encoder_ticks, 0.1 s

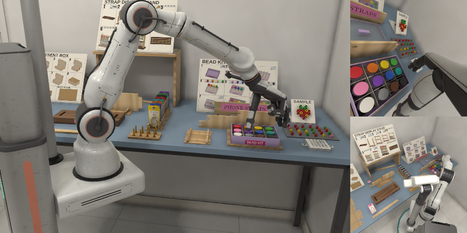R joints 13 19 98 -26 32 1, 703 -177 95, -6 -17 -98, 97 -23 -2, 136, tips 21 -16 175, 33 149 177, 9 149 177, -14 57 93, -30 55 84. Torso joints 401. Base. Camera -269 -929 543, 54 77 -34, 82 -57 1
2200,2269,3160,1755,2413,2059,136,21,-16,175,33,149,177,9,149,177,-14,57,93,-30,55,84,401,0,0,2048

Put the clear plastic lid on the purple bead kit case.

2202,2269,3154,1791,2415,2013,136,21,-11,176,33,144,178,9,142,177,-14,57,93,-30,55,84,401,0,0,2048
